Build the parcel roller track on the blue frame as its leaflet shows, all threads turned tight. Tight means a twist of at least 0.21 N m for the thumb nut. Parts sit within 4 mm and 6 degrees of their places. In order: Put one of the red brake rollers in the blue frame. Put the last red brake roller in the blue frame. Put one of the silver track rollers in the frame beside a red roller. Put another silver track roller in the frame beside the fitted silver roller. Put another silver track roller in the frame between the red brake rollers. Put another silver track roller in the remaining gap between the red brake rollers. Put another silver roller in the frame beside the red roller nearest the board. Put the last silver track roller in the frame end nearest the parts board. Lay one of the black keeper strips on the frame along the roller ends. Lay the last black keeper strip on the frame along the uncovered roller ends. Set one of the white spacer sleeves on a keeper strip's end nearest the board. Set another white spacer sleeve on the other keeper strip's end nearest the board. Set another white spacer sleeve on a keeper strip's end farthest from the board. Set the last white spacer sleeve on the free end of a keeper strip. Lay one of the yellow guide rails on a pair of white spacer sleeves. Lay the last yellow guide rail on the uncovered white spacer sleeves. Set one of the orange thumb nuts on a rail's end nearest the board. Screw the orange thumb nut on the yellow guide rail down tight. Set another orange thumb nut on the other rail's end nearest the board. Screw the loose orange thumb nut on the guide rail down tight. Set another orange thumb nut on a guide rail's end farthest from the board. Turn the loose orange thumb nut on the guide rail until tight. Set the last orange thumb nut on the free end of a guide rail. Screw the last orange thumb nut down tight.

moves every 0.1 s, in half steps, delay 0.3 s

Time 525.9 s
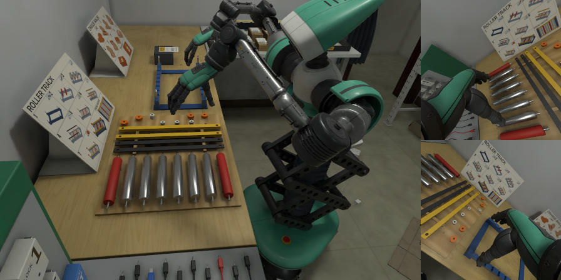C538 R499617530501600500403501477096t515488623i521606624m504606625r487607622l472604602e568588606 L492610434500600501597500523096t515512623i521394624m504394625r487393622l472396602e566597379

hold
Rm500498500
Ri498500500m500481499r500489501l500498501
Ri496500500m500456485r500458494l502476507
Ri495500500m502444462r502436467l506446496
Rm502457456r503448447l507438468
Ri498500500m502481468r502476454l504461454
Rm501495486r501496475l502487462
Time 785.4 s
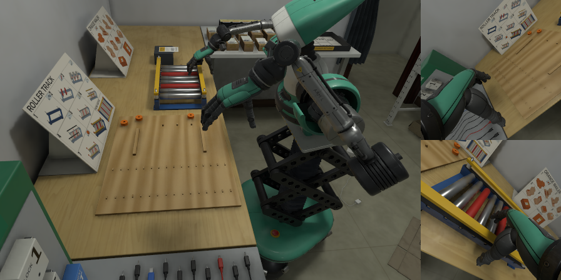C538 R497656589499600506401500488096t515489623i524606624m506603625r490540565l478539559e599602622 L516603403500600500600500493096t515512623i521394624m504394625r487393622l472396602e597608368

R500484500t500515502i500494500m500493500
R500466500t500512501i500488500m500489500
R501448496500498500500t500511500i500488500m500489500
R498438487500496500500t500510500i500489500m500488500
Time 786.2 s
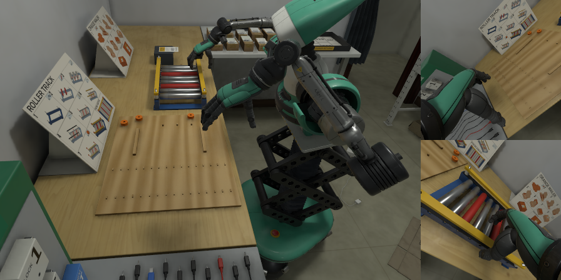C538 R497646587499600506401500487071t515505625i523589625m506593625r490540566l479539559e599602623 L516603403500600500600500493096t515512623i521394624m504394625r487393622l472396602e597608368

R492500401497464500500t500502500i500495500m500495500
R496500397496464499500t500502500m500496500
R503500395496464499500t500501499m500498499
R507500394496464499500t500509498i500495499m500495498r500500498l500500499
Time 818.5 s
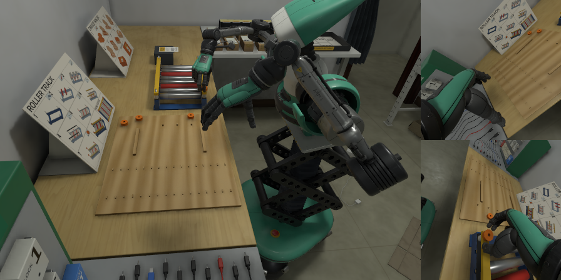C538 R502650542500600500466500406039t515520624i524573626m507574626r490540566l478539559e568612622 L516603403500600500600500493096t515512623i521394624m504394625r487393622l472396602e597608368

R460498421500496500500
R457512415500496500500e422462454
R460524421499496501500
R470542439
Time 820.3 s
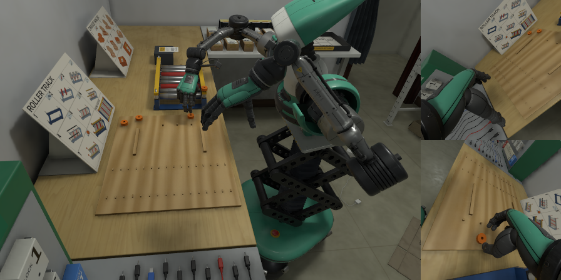C538 R488661514500600500470500404039t515520624i523573626m507574626r490540566l479539560e540605607 L516603403500600500600500493096t515512623i521394624m504394625r487393622l472396602e597608368

R501538501
R501536501
R501532501
R500524500
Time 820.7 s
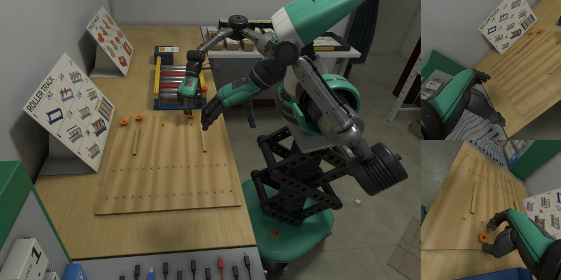C538 R488665514500600500470500404039t515520624i523573626m507574626r490540566l479539560e539605607 L516603403500600500600500493096t515512623i521394624m504394625r487393622l472396602e597608368

R500512500
hold
hold
Rt500502500i500496499m500497499
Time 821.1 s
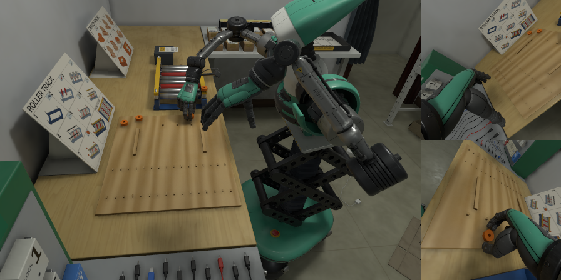C538 R488671514500600500470500404039t515520624i523573626m507574626r490540566l479539560e538607607 L516603403500600500600500493096t515512623i521394624m504394625r487393622l472396602e597608368

Rt500504500i500493499m500494499
Rt500504500i500494500m500495500
Rt500504500i500496500m500496500
Rt500504500i500496500m500496500
Rt500504500i500495500m500495500
Rt500504500
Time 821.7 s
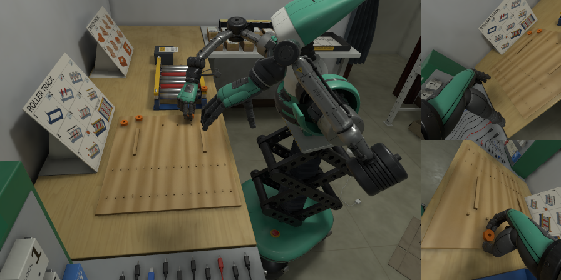C538 R488671514500600500470500404030t515523624i524568625m507569625r490540566l479539560e538607607 L516603403500600500600500493096t515512623i521394624m504394625r487393622l472396602e597608368

Rt500501500i500499500m499500500
Rt501507498i500498499m499498499r500500499l500500499
Rt501513497i499496498m499496498r500500497l500500497
R500498500t501515496i499494498m500494498
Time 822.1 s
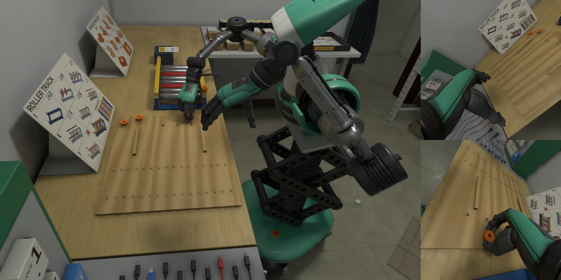C538 R488671514500600500470500404025t515525625i524564626m507565625r490540566l479539560e538607607 L516603403500600500600500493096t515512623i521394624m504394625r487393622l472396602e597608368

R500482500t501513497m500494497r500500497
R500460500i499493498m500492497r500500497l501501498
R500440500l501501498
R499426501t500513497i499493498m500493498r500500497l501501498e506476500
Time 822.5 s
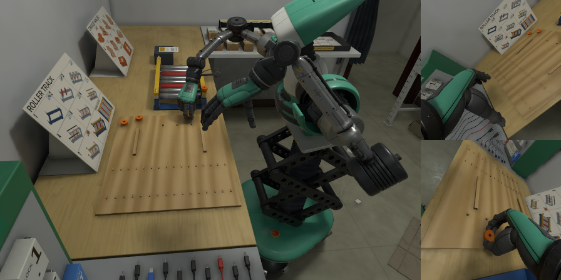C538 R488671514500600500470500404022t515528624i524564625m506566625r490540564l479539557e538607607 L516603403500600500600500493096t515512623i521394624m504394625r487393622l472396602e597608368

R487414507500496500500r500500497l500500498e504472498
R472406515500494500500e498476493
R448418528500490500500r500501497l500500498e488484486
R426438540500486500500e480490478
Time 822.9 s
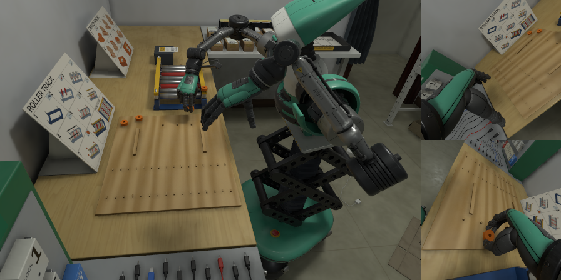C538 R488660515500600500470500404022t515527624i524564625m506565625r490540561l479540555e540604607 L516603403500600500600500493096t515512623i521394624m504394625r487393622l472396602e597608368

R412466549501484499500e468498470
R408488554501482499500r499501499l500501498e459506462
R410502552500482500500e458508457
R416504548500484503500
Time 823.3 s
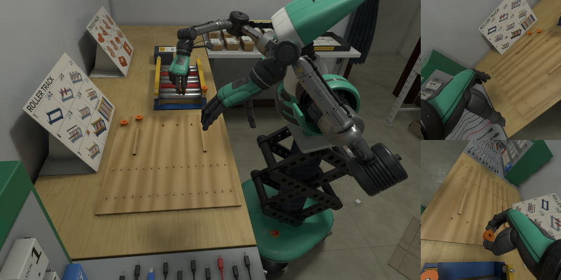C538 R477642520500600500478500403022t515528624i524563625m506565625r490541557l479540553e538600605 L516603403500600500600500493096t515512623i521394624m504394625r487393622l472396602e597608368

R430506539501488501500r500502499
R446508531501490501500
R461510524501492501500
R476512516
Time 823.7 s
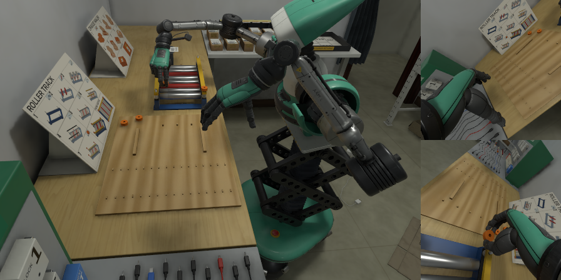C538 R458641531501600499491499400022t515528624i524563625m506565625r490542557l478541551e529601596 L516603403500600500600500493096t515512623i521394624m504394625r487393622l472396602e597608368

R489508506
hold
hold
hold
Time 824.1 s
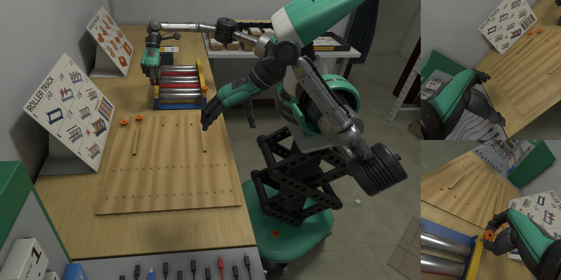C538 R449643536501600500497500400022t515528624i524563625m506565625r490543556l478541551e524603588 L516603403500600500600500493096t515512623i521394624m504394625r487393622l472396602e597608368

hold
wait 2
R500510500
R499520501
R499518501
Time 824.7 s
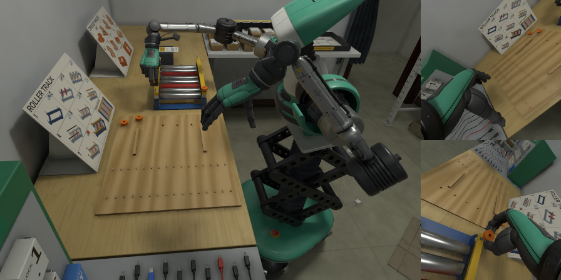C538 R448643536500600500497500400022t515528624i524563625m506565625r490543556l478541551e523604588 L516603403500600500600500493096t515512623i521394624m504394625r487393622l472396602e597608368

R500512500
R500510500
R500510500
R500508500
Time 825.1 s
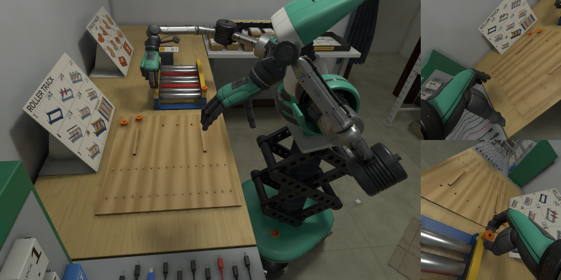C538 R448647536500600500497500400022t515528624i524563625m506565625r490543556l478541551e523605588 L516603403500600500600500493096t515512623i521394624m504394625r487393622l472396602e597608368

R500508500
R500508500
R500506500
R501504501
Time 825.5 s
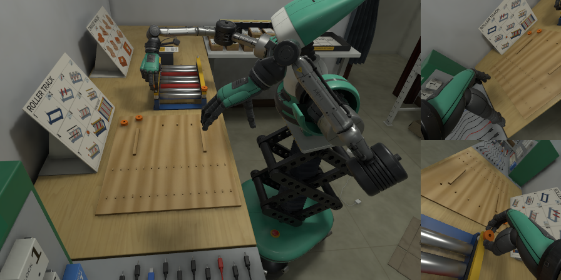C538 R448649536500600500497500400022t515528624i524563625m506565625r490543556l478541551e523606588 L516603403500600500600500493096t515512623i521394624m504394625r487393622l472396602e597608368

hold
hold
Rt500510498i499495499m500494498
Rt500503499i500498499m500498499
